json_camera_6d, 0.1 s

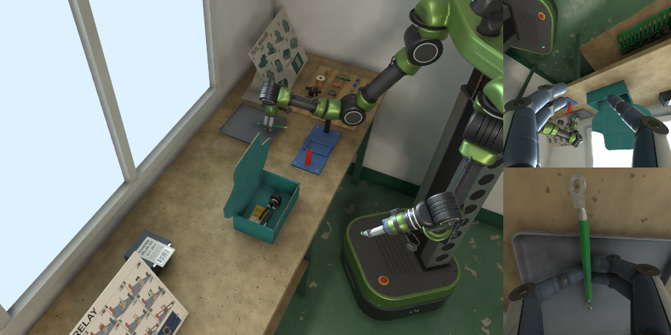R 83 -176 2083, -5 74 67, -33 62 -71, 4, tips 0 -11 127, 12 10 130, -12 10 130. L 385 188 1445, -30 26 92, -88 29 -37, 59, tips 0 38 146, 12 -37 146, -12 -38 147. Base. Camera 2243, 0 -67 -75
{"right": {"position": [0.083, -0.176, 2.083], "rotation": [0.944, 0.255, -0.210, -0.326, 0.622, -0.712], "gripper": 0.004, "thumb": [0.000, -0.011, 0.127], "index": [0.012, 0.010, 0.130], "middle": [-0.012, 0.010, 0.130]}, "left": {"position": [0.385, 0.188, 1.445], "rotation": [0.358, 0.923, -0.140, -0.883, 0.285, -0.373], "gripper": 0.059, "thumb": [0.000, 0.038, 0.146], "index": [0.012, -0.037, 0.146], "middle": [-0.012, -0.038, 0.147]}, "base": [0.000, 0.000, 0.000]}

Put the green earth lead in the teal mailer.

{"right": {"position": [0.083, -0.186, 2.072], "rotation": [0.955, 0.235, -0.183, -0.292, 0.628, -0.721], "gripper": 0.000, "thumb": [0.000, -0.006, 0.125], "index": [0.012, 0.005, 0.128], "middle": [-0.012, 0.006, 0.128]}, "left": {"position": [0.386, 0.188, 1.445], "rotation": [0.357, 0.924, -0.139, -0.883, 0.285, -0.374], "gripper": 0.059, "thumb": [0.000, 0.039, 0.146], "index": [0.012, -0.037, 0.147], "middle": [-0.012, -0.038, 0.147]}, "base": [0.000, 0.000, 0.000]}
